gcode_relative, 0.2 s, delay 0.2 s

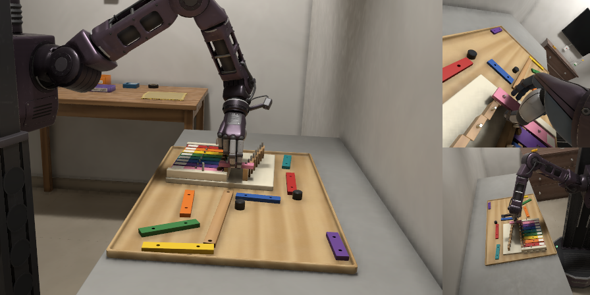R 193 -524 63, 0 0 -100, -98 -20 0, 31, tips 13 17 105, 20 61 105, 6 61 105, -9 34 51, -18 35 44. Base. Camera -843 -822 401, 91 30 -27, 32 -95 4

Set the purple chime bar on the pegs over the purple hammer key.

G91 G1 X0.0 Y0.3 Z19.3 A0.0 B0.0 C0.0 S33.2
M100 (ring) 0.0 -1.0 0.0
M100 (little) 1.0 0.1 3.3
